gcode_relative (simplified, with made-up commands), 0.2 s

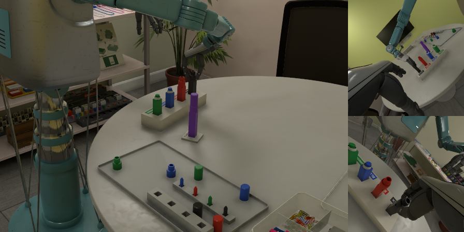R 464 -288 124, 0 -1 -100, -31 95 0, 21, tips 14 29 124, 22 65 126, 4 64 125. L 479 -11 234, 1 -26 -97, -4 97 -26, 96, tips 15 12 123, 21 -106 124, 4 -106 125. Base. Camera -721 -1360 747, 64 63 -45, 71 -70 2

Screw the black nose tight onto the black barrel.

T1 G91 G1 X0.8 Y0.5 Z-0.4 A-0.3 B0.1 C-22.9 S5.9
